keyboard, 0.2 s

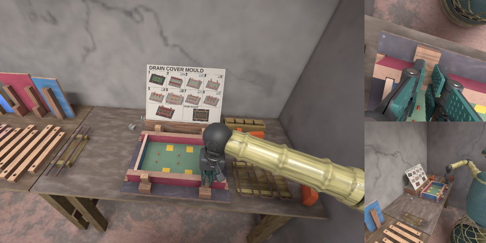R 113 596 345, 0 100 1, -100 0 8, 13. Base. Camera 1492, 2 67 75, 100 -3 0

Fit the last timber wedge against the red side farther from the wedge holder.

> d1 f4 w3
